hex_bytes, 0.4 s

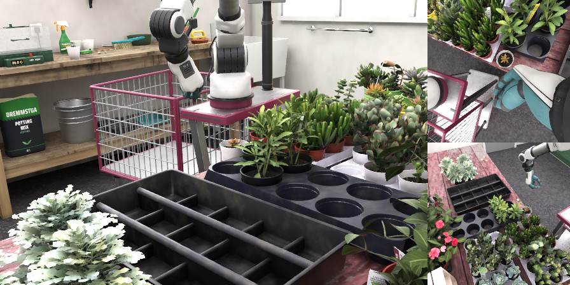R -84 252 1324, -19 53 82, 56 75 -35, 9, tips 15 35 125, 23 59 125, 6 58 125, -10 40 66. Camera 492, -1 30 95, 100 4 0

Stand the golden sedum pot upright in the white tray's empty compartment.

84E8727EE6E19D3AD9E94800800800800800800800800800800800800
